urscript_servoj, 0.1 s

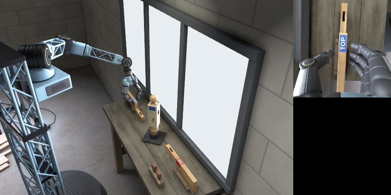R joints -49 102 -69 87 79 64 169, 709 -9 95, -15 -34 -93, -93 38 1, 45, tips 0 -36 176, 30 33 178, 0 33 178, -30 33 178. Torso joints 728. Camera -469 -1340 1221, 60 60 -54, 70 -72 -2
servoj([-0.8639, 1.7881, -1.2080, 1.5230, 1.3801, 1.1098, 2.9504])
rq_move(179)
set_thumb([0.000, -0.036, 0.176])
set_index([0.030, 0.033, 0.178])
set_middle([0.000, 0.033, 0.178])
set_ring([-0.030, 0.033, 0.178])
set_torso([0.728])

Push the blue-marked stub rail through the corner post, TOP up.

servoj([-0.8575, 1.8008, -1.1916, 1.5064, 1.3890, 1.0902, 2.9589])
rq_move(194)
set_thumb([0.000, -0.031, 0.176])
set_index([0.030, 0.028, 0.178])
set_middle([0.000, 0.028, 0.178])
set_ring([-0.030, 0.028, 0.178])
